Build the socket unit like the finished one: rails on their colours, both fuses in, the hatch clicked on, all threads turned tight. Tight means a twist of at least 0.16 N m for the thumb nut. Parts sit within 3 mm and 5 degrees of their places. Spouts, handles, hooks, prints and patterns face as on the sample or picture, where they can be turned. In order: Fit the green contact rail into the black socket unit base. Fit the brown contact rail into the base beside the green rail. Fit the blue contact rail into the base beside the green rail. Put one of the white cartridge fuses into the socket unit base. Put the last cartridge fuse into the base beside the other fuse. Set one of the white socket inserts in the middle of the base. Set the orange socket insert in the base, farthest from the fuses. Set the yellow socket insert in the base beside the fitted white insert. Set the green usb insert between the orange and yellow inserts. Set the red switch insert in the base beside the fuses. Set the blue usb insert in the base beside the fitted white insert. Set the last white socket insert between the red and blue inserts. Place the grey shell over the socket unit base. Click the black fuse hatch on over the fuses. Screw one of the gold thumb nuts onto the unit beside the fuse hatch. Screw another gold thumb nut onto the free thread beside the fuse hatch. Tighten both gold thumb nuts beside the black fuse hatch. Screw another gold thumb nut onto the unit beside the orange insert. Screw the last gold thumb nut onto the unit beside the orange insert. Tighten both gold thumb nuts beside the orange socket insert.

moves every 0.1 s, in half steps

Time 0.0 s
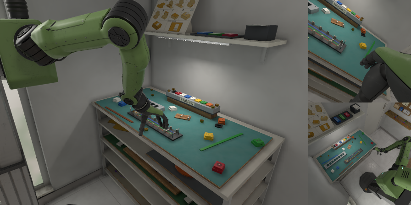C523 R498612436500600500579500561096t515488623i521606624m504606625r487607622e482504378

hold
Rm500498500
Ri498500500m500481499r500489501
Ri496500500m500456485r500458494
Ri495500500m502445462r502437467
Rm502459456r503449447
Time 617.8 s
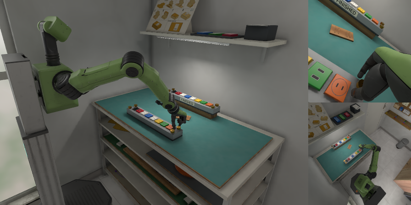C523 R535646502498600502575500566014t515526625i515567625m506543574r490541565e477546454

R523500461t500501500
R534500488493500495500t499499500
R528502519488500490500i500494499
R502502542i500498500
R477500541500500500500
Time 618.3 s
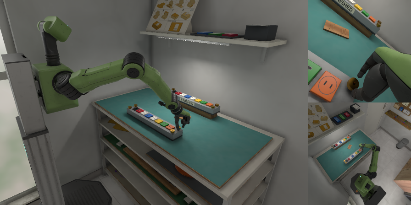C523 R540647501502600498575500566018t511522624i515567625m506543574r490541565e479546459

R466498512507500507500
R472498483512500508500t505508500
R497500464t502504500
R521500460t501501500
R532500486493500495500t500499500
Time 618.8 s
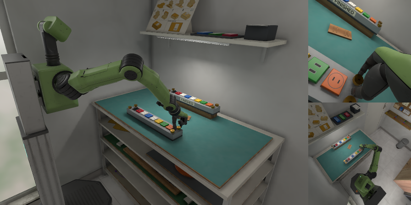C523 R537646498498600503575500566015t516527624i515571626m506543574r490541565e477548451

R528502519488502490500t499499500i500495499
R504500542i500498500
R477500541498500500500
R466500512507498507500t505505500
R472498483512500508500t506508499i500501500
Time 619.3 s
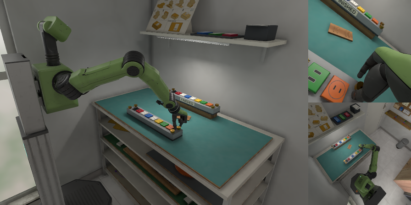C523 R537646503500600499575501566017t514524625i515567626m506543574r490541565e478546458

R497500464
R521500460t500501500
R532500486493500495500t499499500i500497499
R528502519488500490500i500495499
R504500542
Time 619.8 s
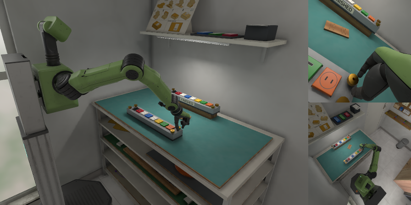C523 R541647499501600499576500566014t515527624i515568625m506543574r490541565e478547456

R477500541500500500500
R466500512507500507500
R472498483512500508500t505508499
R497500464t502504500
R521500460500500502500t500501500
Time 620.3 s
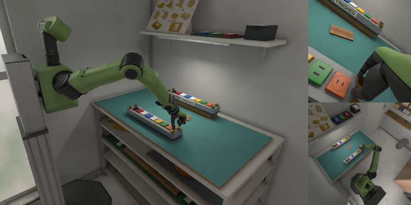C523 R536646500498600503575500566015t516527624i515570626m506543574r490541565e477547453

R534500486493500495500t499499500
R528502519488500492500
R502500542493500493500
R477500541500500498500
R466498512507500505500
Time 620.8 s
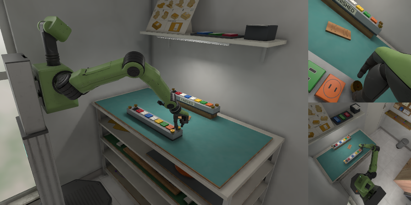C523 R538647503501600498575501566020t511520625i515567625m506543574r490541565e479546460

R472498483512500508500t505508499
R497500462t502504500
R523500459500500502500t501501500
R532500488493500495500t499499500
R526502520488502492500
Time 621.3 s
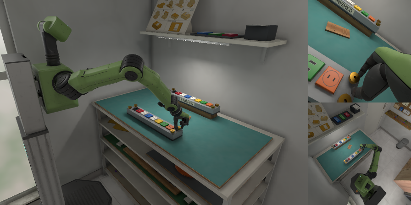C523 R539647497499600501575500566014t515527624i515568625m506543574r490541565e478548453

R503500540
R477500541500500498500
R466500512507500505500t505505500
R472498483512500508500t506508500
R497500464507498507500t502504500
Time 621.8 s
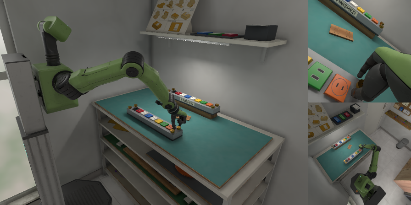C523 R535647502498600502576500565014t515526624i515567625m506543574r490541565e478546455

R521500462500498502500t500501500
R532500486493500495500t499499500
R528502519488502490500
R503500540
R477500541500500500500
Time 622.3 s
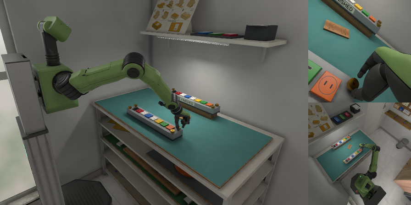C523 R541647500502600498576500566016t514524625i515567625m506543574r490541565e479547459

R466498512507500507500t504505500
R472498483512500508500t505508499
R495500462
R519500460t501501500
R525502483495500497500t499499500
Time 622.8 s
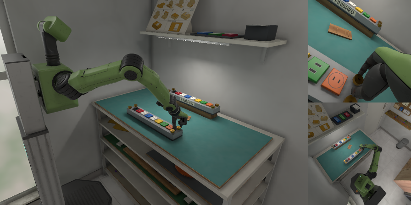C523 R537646498498600503575500566015t516528624i515572626m506543574r490541565e477548451

R516504507493500495500
R507502515495500495500i500497500
Ri500499500
R500500500500500500500
Ri500501500
